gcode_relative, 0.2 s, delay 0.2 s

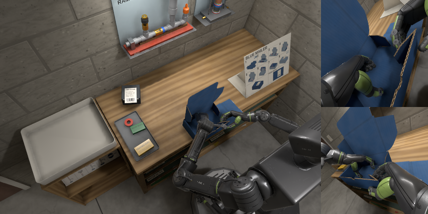R 370 -90 831, -5 89 -45, 100 6 3, 29, tips 15 27 123, 21 70 125, 4 72 125, -12 68 122, -27 70 109. L 453 11 796, 0 -1 -100, -79 61 -1, 66, tips 14 -3 124, 21 -85 125, 4 -83 124, -13 -85 122, -27 -88 109. Base. Camera 98 551 1990, 43 -28 -86, -53 -85 0

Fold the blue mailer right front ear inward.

T1 G91 G1 X-0.1 Y0.4 Z0.5 A0.0 B0.0 C0.0 S20.6
T1 M100 (thumb) 0.2 3.2 0.1
T1 M100 (index) -0.1 -3.1 0.1
T1 M100 (middle) 0.0 -1.2 0.0
T2 G91 G1 X0.0 Y0.0 Z0.0 A0.0 B0.0 C0.0 S50.8
T2 M100 (thumb) 0.0 -1.0 0.0
T2 M100 (index) 0.0 0.9 0.8
